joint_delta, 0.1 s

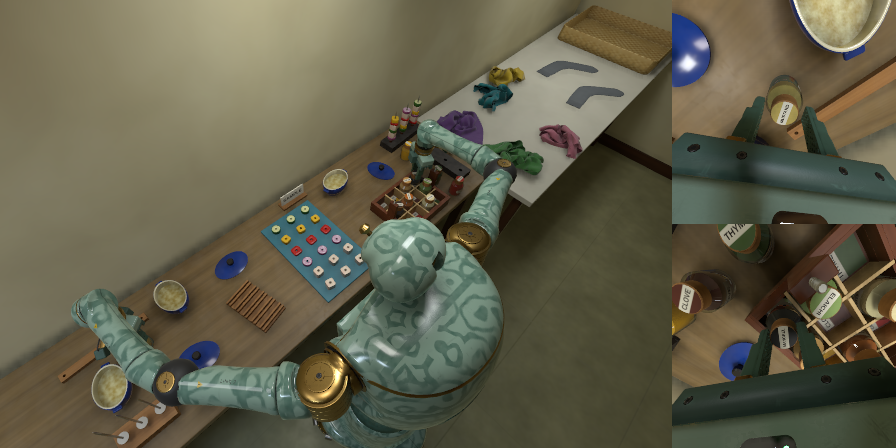R joints 89 80 -88 79 120 -100 -31, 436 -576 953, 0 0 -100, -88 48 0, 32. L joints 82 48 -68 43 110 -110 -21, 570 521 942, -1 1 -100, 76 65 0, 48. Torso joints 327. Base. Camera -38 331 1958, 41 -41 -82, -68 -73 2

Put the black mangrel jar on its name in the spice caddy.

R498499499498498503498516 L500499500500500500500500 B500500500
